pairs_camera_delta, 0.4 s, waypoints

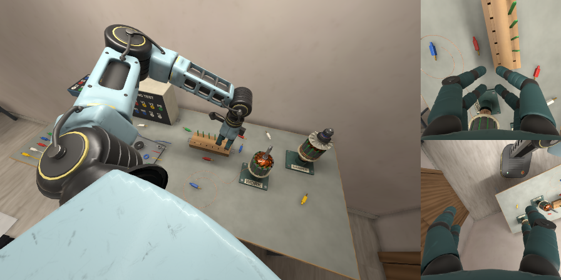R 435 171 -53, 0 59 81, -74 -54 39, 112, tips 19 -66 131, 19 66 131, -19 66 131, -19 -66 131. L 63 10 635, -12 54 83, 49 -70 52, 15, tips 19 15 131, 19 -15 131, -19 -15 131, -19 15 131. Base. Head 42 54. Camera 647, 0 -59 -81

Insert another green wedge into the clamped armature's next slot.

R: position x=+1 y=+0 z=+0 rotation rx=+0.0 ry=+0.0 rz=+0.0 | L: position x=+7 y=-37 z=+70 rotation rx=+0.5 ry=-6.3 rz=-9.7 grip=+1 thumb thumb_x=+0 thumb_y=+0 thumb_z=+0 index index_x=+0 index_y=+0 index_z=+0 middle middle_x=+0 middle_y=+0 middle_z=+0 ring ring_x=+0 ring_y=-1 ring_z=+0 | base forward=+0 left=+0 turn_left=+0.0 | head pan=-0.1 tilt=+0.0
